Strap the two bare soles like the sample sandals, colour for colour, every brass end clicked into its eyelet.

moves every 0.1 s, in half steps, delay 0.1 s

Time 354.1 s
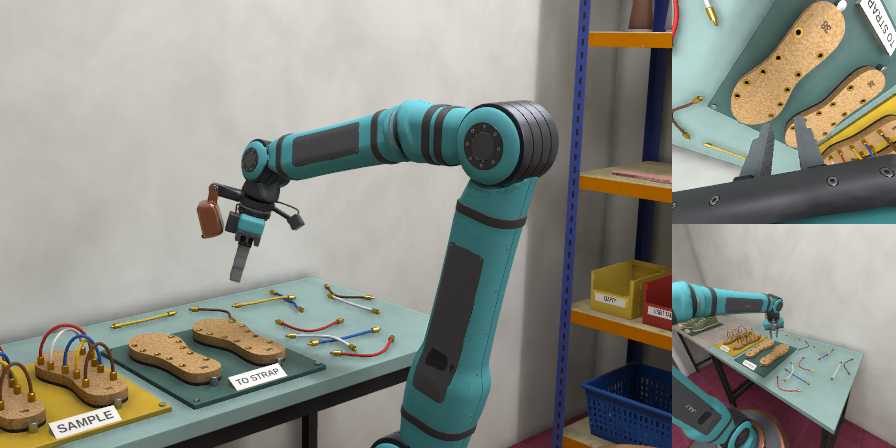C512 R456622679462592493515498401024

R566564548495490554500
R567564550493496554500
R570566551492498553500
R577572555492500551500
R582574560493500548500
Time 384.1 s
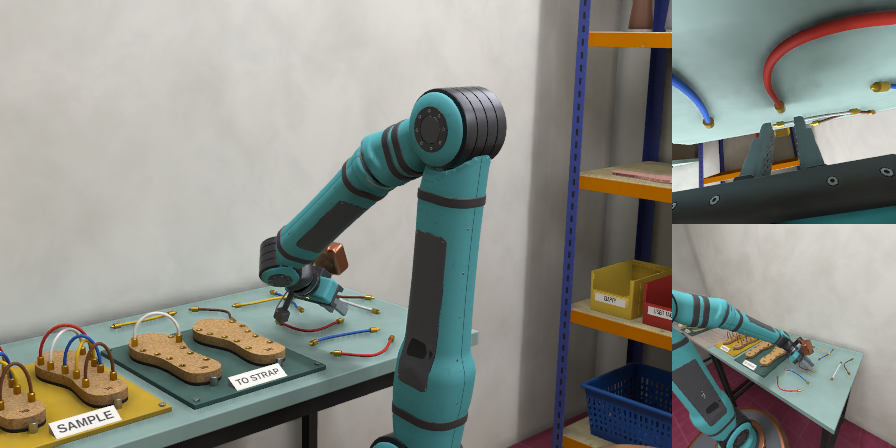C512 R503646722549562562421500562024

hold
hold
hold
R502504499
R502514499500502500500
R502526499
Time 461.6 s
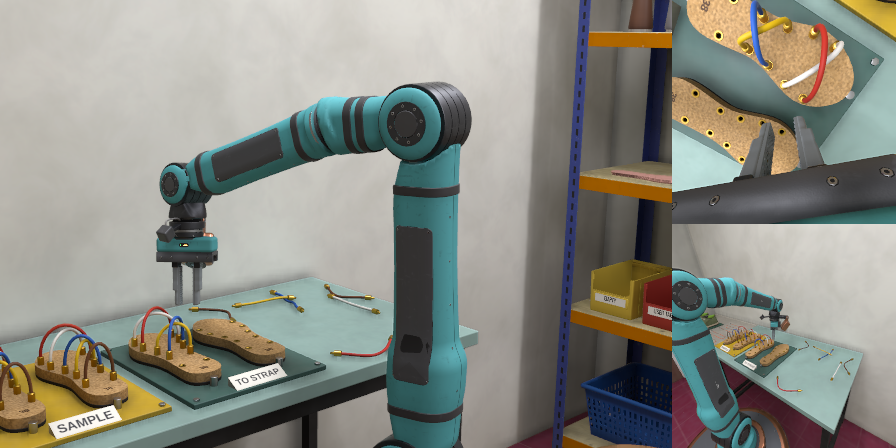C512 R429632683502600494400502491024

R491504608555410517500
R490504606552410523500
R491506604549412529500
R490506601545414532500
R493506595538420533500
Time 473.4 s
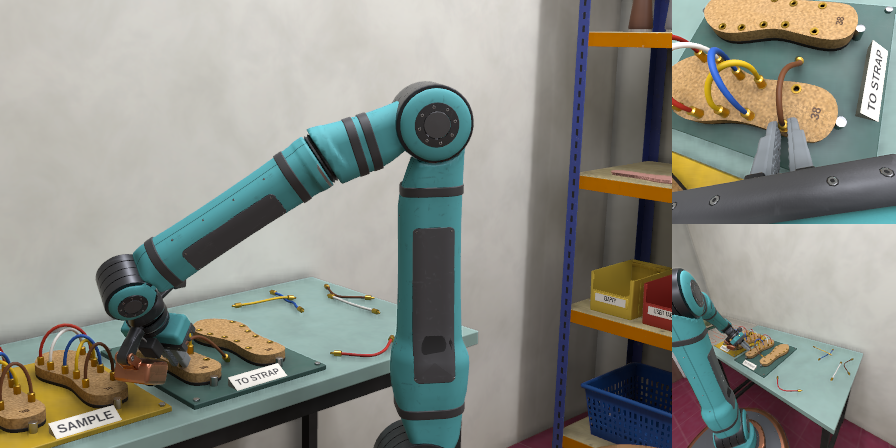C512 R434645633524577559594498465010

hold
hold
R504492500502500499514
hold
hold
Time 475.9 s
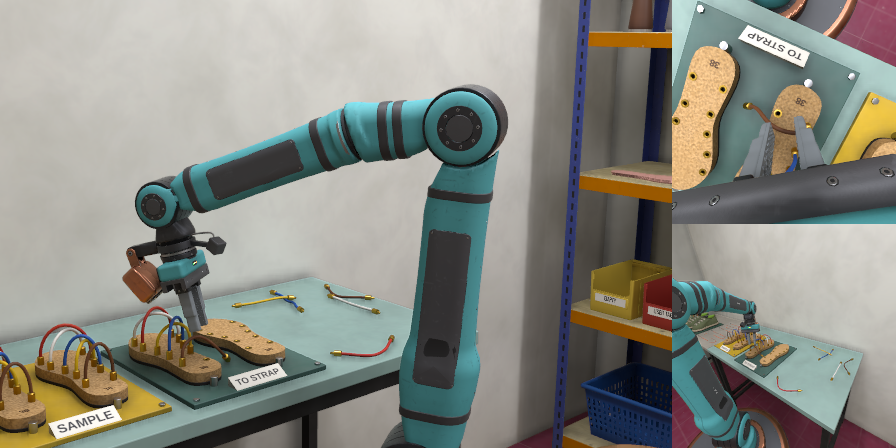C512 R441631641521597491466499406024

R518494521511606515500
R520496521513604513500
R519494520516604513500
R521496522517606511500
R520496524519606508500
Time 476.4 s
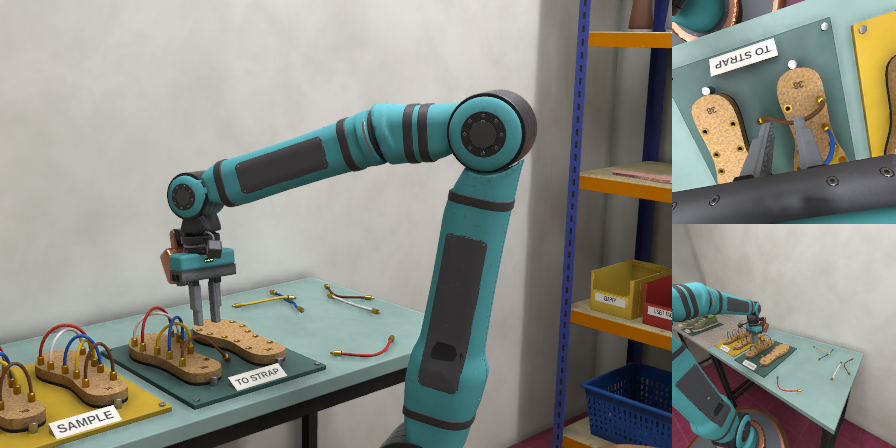C512 R445630645503600491411499455024

R520498523518606505500
R520502523519606500500
R518510522521606498500
R515520517520604495500
R511532511522596494500
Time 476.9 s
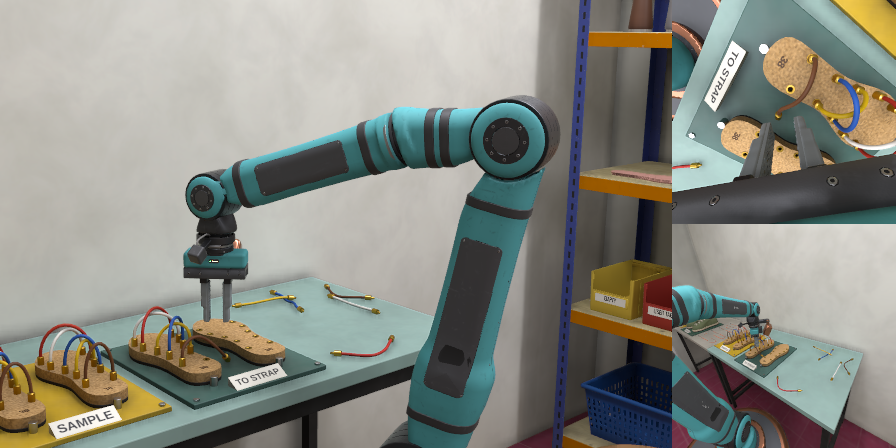C512 R448632650500600503403500523024

R508540506519584494500
R505540502516562492500
R505532502511540495500
R503520501507522496500
hold
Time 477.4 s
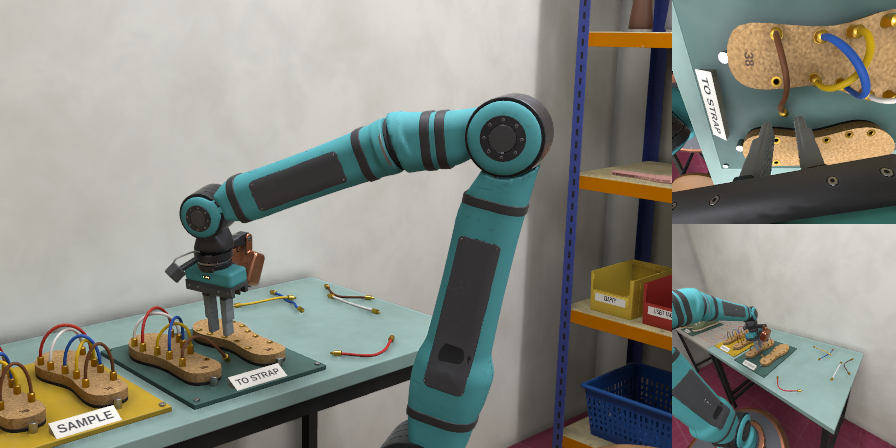C512 R449638651507599511419499559024

R502504499
hold
R502500499
hold
hold
R503508498503492498500
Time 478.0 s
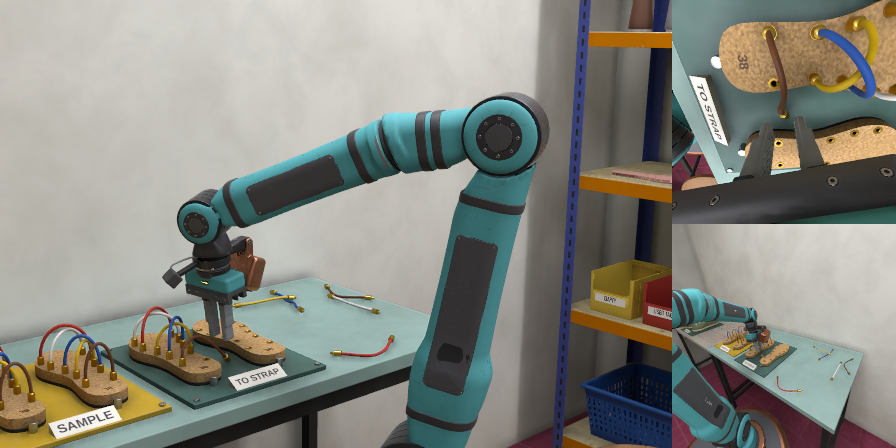C512 R449639651508599512420499561024

R506520498508484497500
R508538501517466492500
R509550506523454491500
R507552510521460491500
R506546510
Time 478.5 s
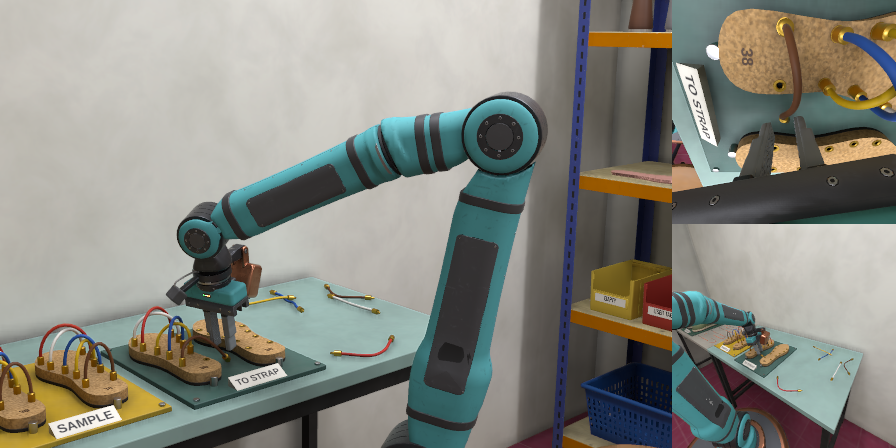C512 R451646651509597523410498544024

R504530509
R504518505
hold
R502502499500500500476
R502500499
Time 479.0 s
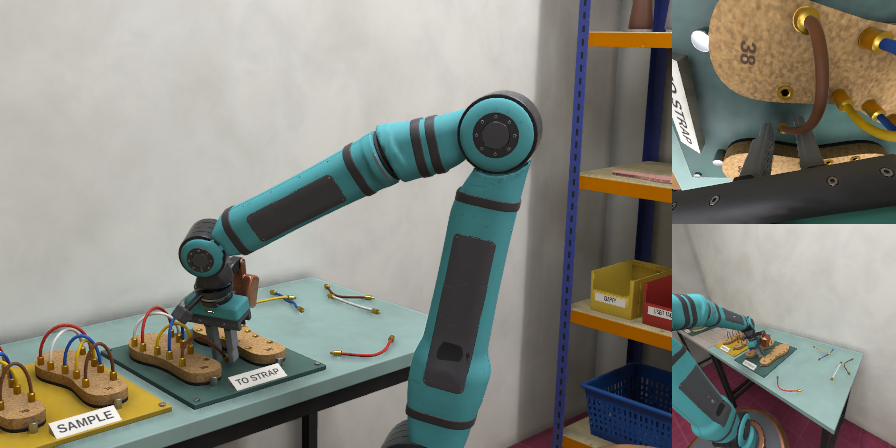C512 R451650653509596525408498540023

hold
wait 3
R502494499498500501500
R501488497494498502500
R500470496482498508500
R497454493467498514500
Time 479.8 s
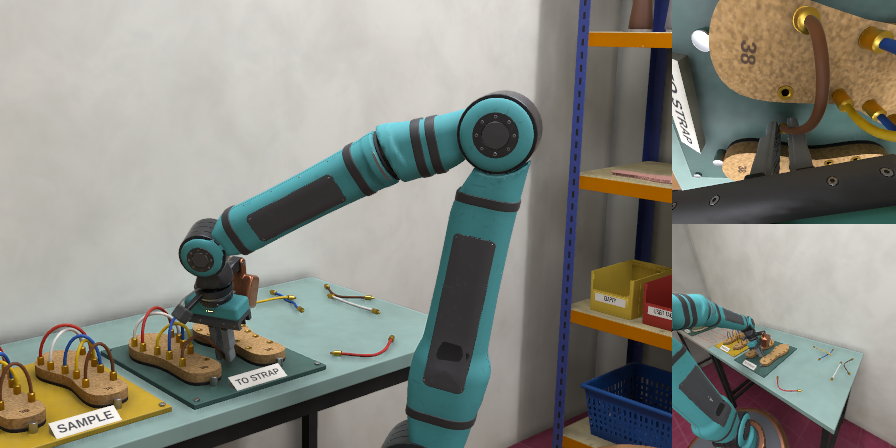C512 R451649652508597523408499539010

R486444478444496522500
R475442461426496529500
R462446447413494535500
R454450441411494535500
R462472455424494531500
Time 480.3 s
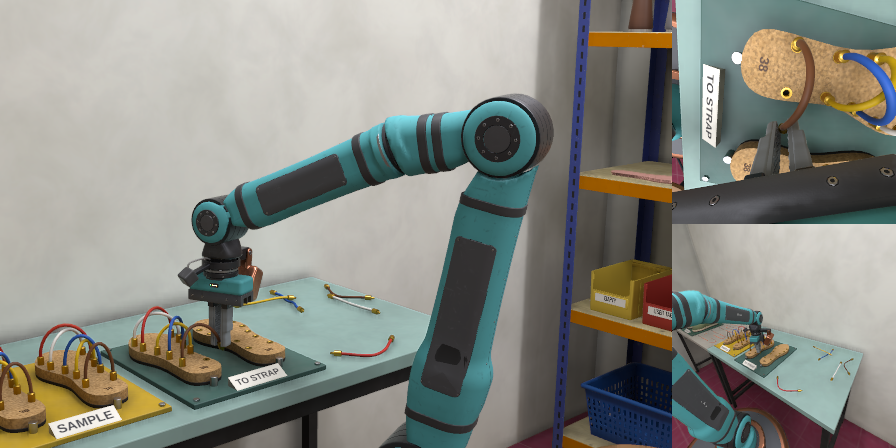C512 R447641647494599484407500538010

R474494472444496522500
R488510485465498514500
R497514493481500507500
hold
hold
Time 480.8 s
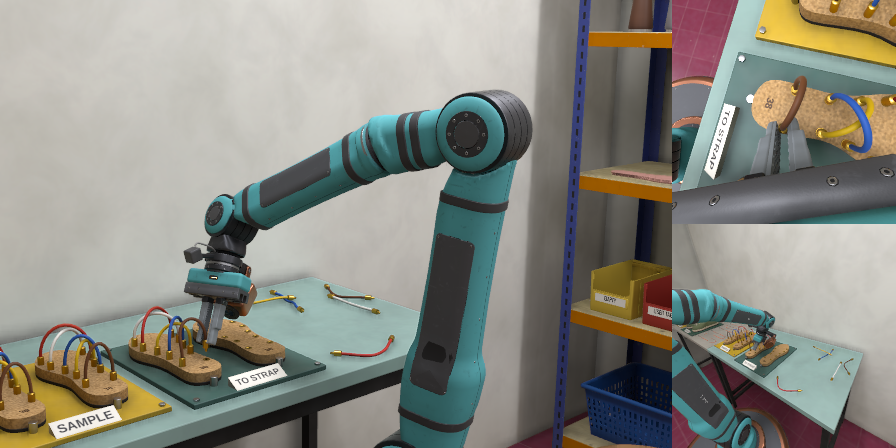C512 R443640642483587454407500536010

hold
hold
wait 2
R502504499499500503500
R502510499497500503500
R502514499
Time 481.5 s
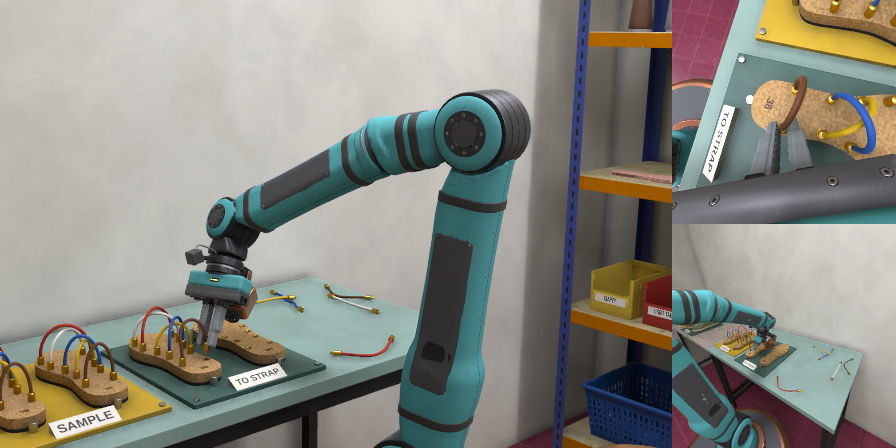C512 R443641642482587453407499536010

R502516499
R501516497
R501518497
R501518497
R501522497
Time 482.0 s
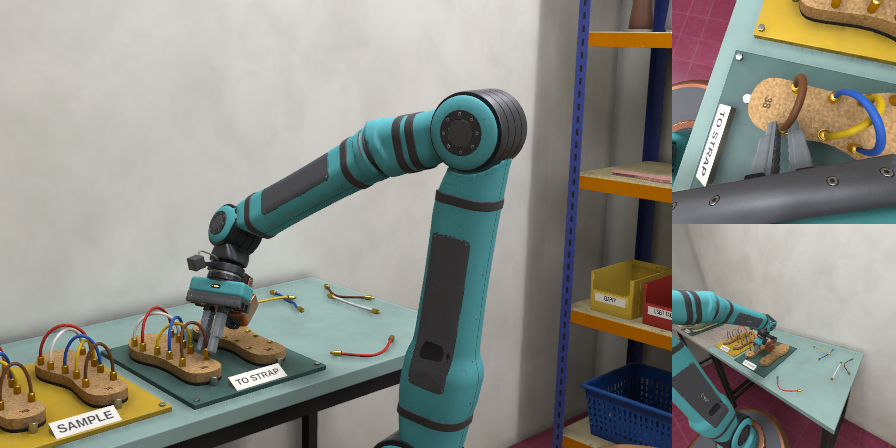C512 R443644642481586453407499536010

R501522497500500500500
R500522496
R500522496
R500522496
R500522496
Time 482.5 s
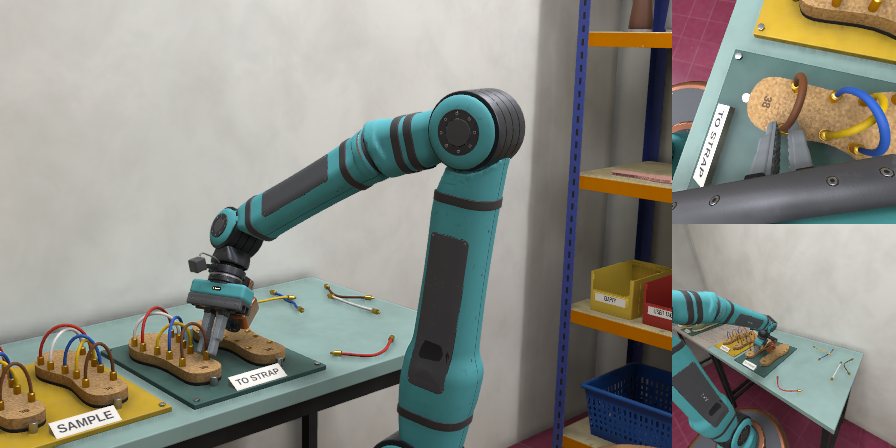C512 R443645642480585452407499536010

hold
R500522496
hold
R499524496
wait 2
R500516496
R501508497
R501502497
R502496499
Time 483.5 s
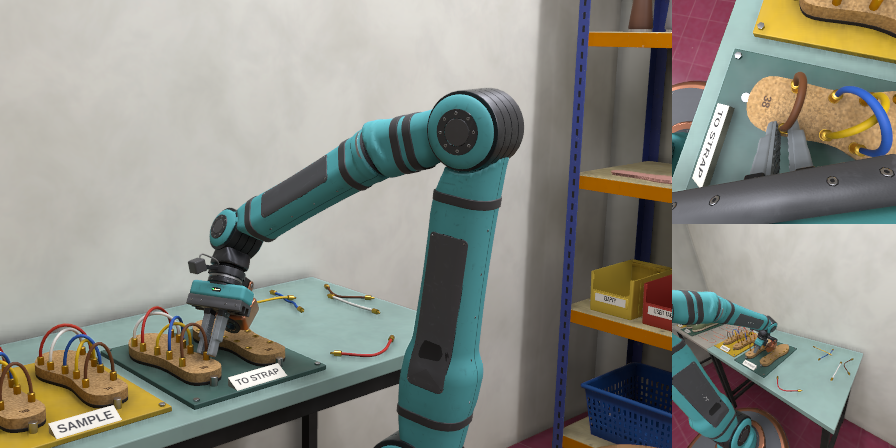C512 R443645642481585452407499536010

R502494499
hold
hold
hold
R502494499500500500514
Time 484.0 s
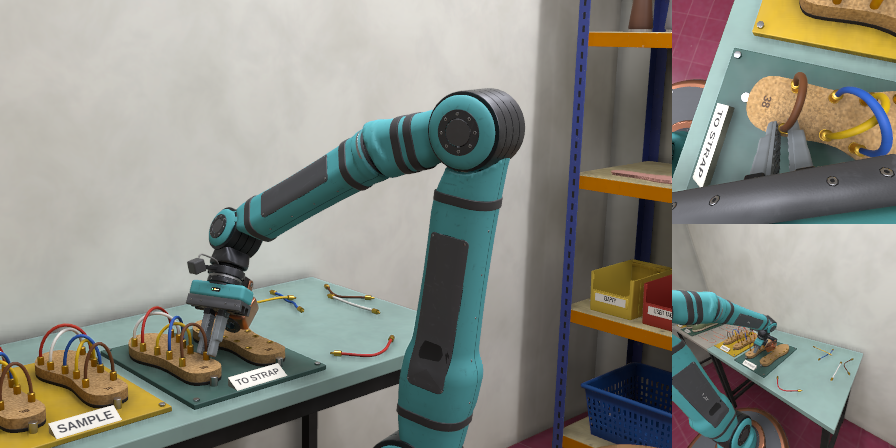C512 R443645642481586453407499536010

hold
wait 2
R501496502
R501490504502496499500
R506480515506492500500
R507470529510484498500
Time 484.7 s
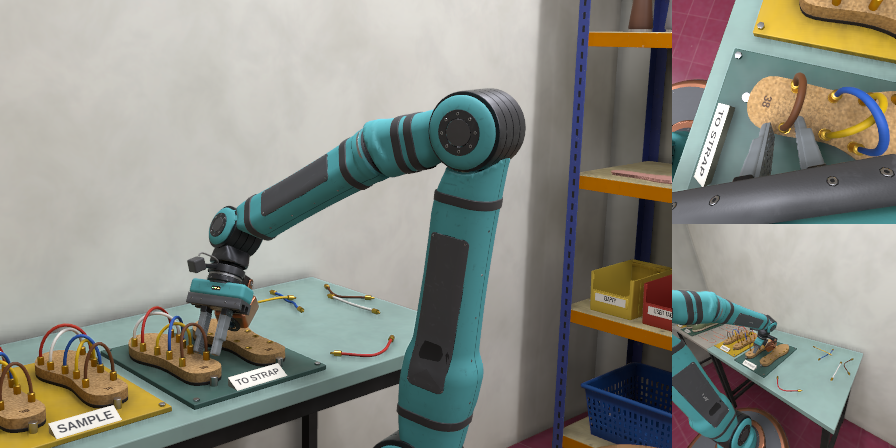C512 R443644642482586453406499535024

R509468560518468496500
R508474603530448494500
R504482637542430494500
R503488653551418496500
R503492653557410502500
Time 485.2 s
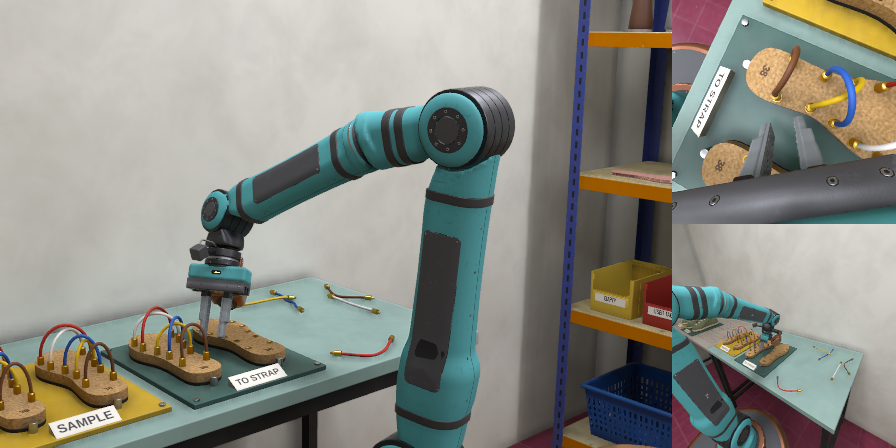C512 R444639661497594467400498503024

R504492648558408508500
R505492641557406515500
R503490636555404522500
R502492632551404529500
R502492626547406535500
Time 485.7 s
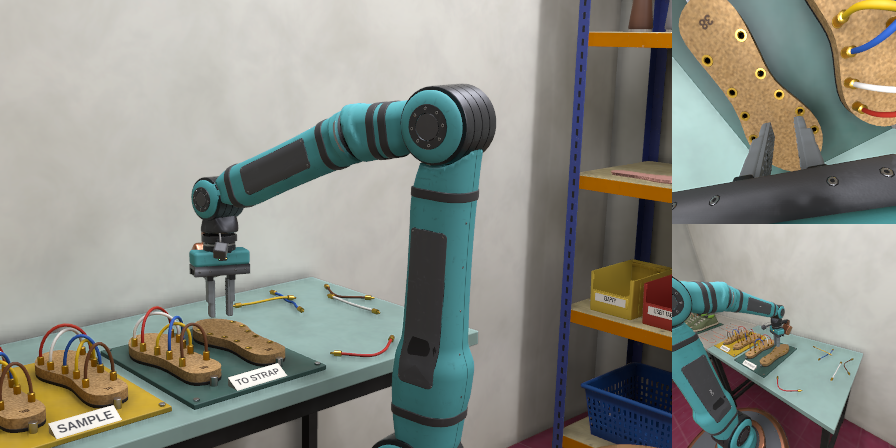C512 R445638685499600498414498450024

R503492620544410539500
R505492613537416540500
R504492606531424540500
R503494601523428540500
R504496597518432540500
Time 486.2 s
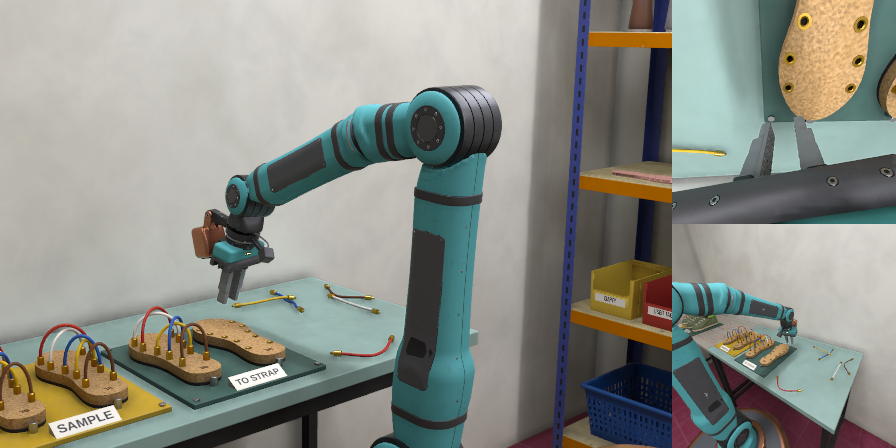C512 R445637707470595513455498411024

R504496597514434540500
R503494602511434543500
R503494611507430546500
R501496621504428548500
R503502630499428546500
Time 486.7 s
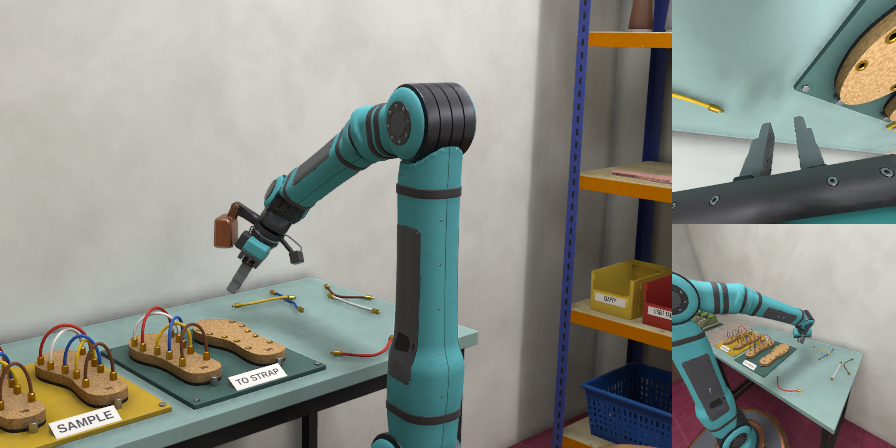C512 R445637728440580497503498400024

R502510632497430544500
R502530609493440537500
R504546577494452529500
R502548540493466521500
R500538517
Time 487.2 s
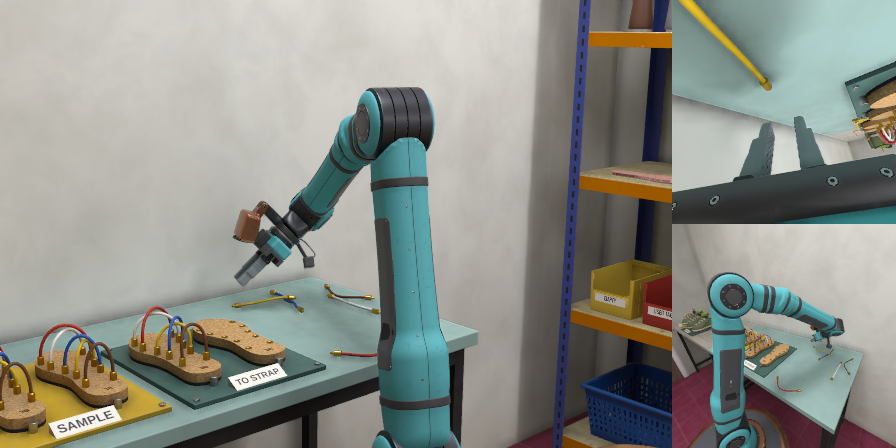C512 R446642747430565471538500407024

R500522504
R500512500499496502500
hold
hold
hold
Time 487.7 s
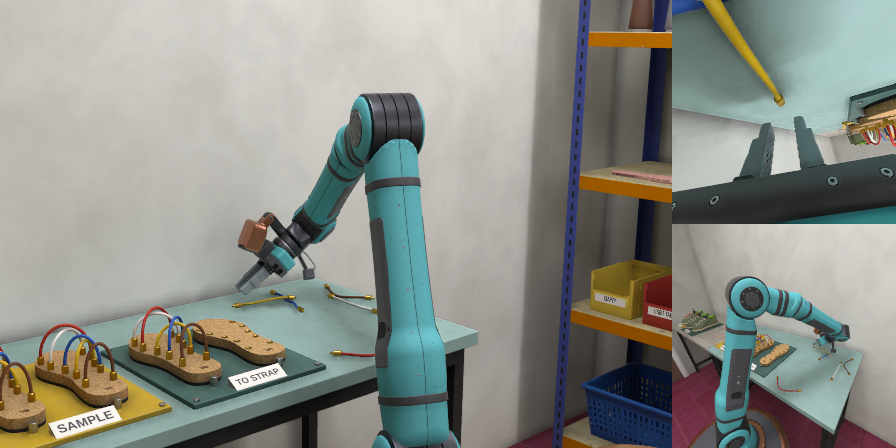C512 R446646749429562466544500410024

hold
hold
hold
R497496496
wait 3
R499498497
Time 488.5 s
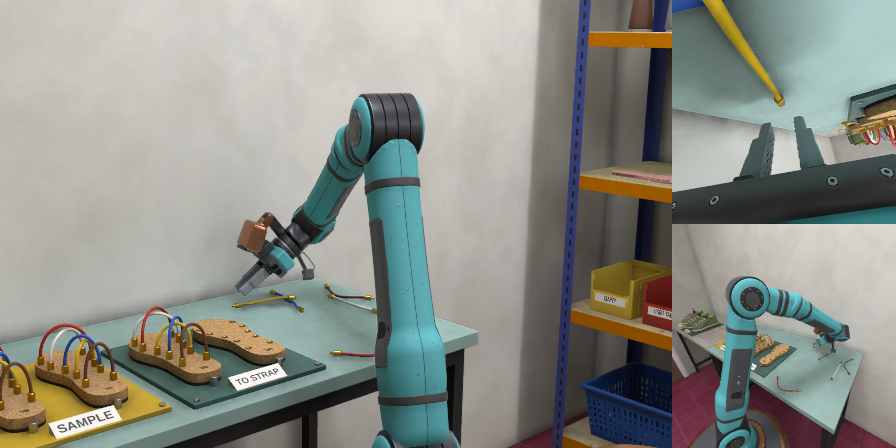C512 R445646748429562466544500410024

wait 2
R498504495
R498512495
R496524494502498501500
R497532496
R499534497
R499528497
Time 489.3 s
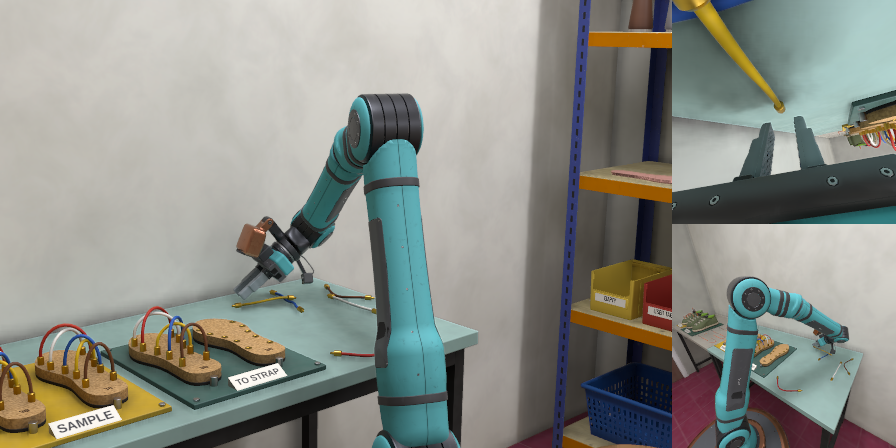C512 R445650748430562465544500410024

R501518498
R499510497
hold
hold
hold
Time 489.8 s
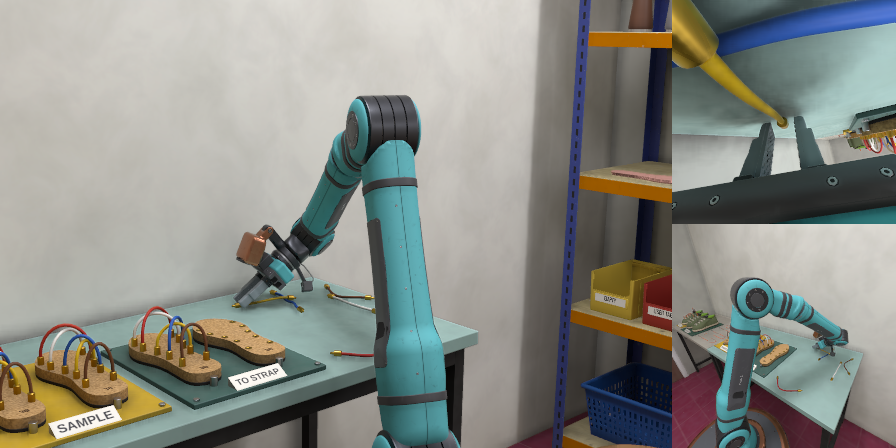C512 R445653748429562465544500410024

R501498498500500500476
hold
hold
hold
hold
